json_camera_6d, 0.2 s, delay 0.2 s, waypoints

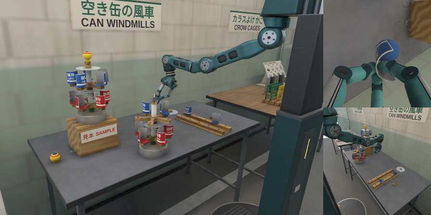R -16 -61 1501, -51 84 15, -86 -51 -3, 0, tips 0 -8 151, 8 5 152, -6 4 152. Base. Camera 643, 2 -95 -32
{"arm": {"position": [-0.016, -0.061, 1.501], "rotation": [-0.048, 0.145, -0.988, -0.857, -0.515, -0.034], "gripper": 0.000, "thumb": [0.000, -0.008, 0.151], "index": [0.008, 0.005, 0.152], "middle": [-0.006, 0.004, 0.152]}, "base": [0.000, 0.000, 0.000]}

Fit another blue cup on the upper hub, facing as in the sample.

{"arm": {"position": [-0.095, -0.076, 1.412], "rotation": [-0.538, -0.051, -0.842, -0.653, -0.606, 0.454], "gripper": 0.000, "thumb": [0.000, 0.000, 0.147], "index": [-0.007, -0.002, 0.143], "middle": [0.008, -0.002, 0.144]}, "base": [0.000, 0.000, 0.001]}
